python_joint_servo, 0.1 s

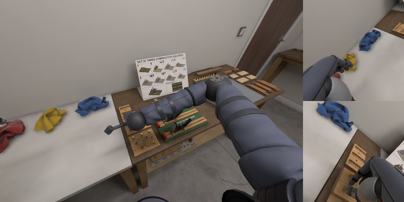R joints 88 20 -108 113 38 -73 96, 495 12 56, 6 2 -100, 98 19 6, 0, tips 15 38 125, 16 56 126, 6 44 74, -10 40 67, -21 39 60. L joints 100 97 -65 133 91 -87 37, 371 371 306, 0 0 -100, -100 0 0, 96, tips 15 12 123, 21 -106 124, 4 -106 125, -13 -107 122, -28 -104 102. Torso joints 714. Base. Camera 131 -20 569, 72 -18 -68, -24 -97 0
right.servo_j([1.538, 0.356, -1.888, 1.971, 0.668, -1.275, 1.681])
right.gripper.move(0.000)
right.move_thumb(0.015, 0.038, 0.125)
right.move_index(0.016, 0.056, 0.126)
right.move_middle(0.006, 0.044, 0.074)
right.move_ring(-0.010, 0.040, 0.067)
right.move_little(-0.021, 0.039, 0.060)
left.servo_j([1.744, 1.685, -1.126, 2.314, 1.592, -1.517, 0.641])
left.gripper.move(0.096)
left.move_thumb(0.015, 0.012, 0.123)
left.move_index(0.021, -0.106, 0.124)
left.move_middle(0.004, -0.106, 0.125)
left.move_ring(-0.013, -0.107, 0.122)
left.move_little(-0.028, -0.104, 0.102)
torso.move(0.714)
base.move(0.000, 0.000, 0.000)

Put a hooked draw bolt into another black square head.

right.servo_j([1.573, 0.363, -1.877, 1.988, 0.705, -1.282, 1.674])
right.move_thumb(0.015, 0.044, 0.123)
right.move_index(0.017, 0.052, 0.125)
right.move_middle(0.006, 0.044, 0.073)
right.move_ring(-0.010, 0.040, 0.065)
right.move_little(-0.021, 0.039, 0.058)
left.servo_j([1.742, 1.691, -1.130, 2.319, 1.590, -1.510, 0.641])
torso.move(0.716)
